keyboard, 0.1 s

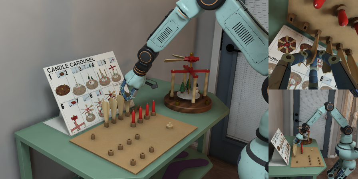R -25 506 1271, -35 88 32, -63 3 -78, 4, tips 0 -13 147, 7 5 148, -7 5 147. Base. Camera 1436, 1 35 94, 100 -2 0

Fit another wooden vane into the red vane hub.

> d1 r9 x4 thumb 0 5 -2 index -3 -2 -3 middle 6 -3 -3
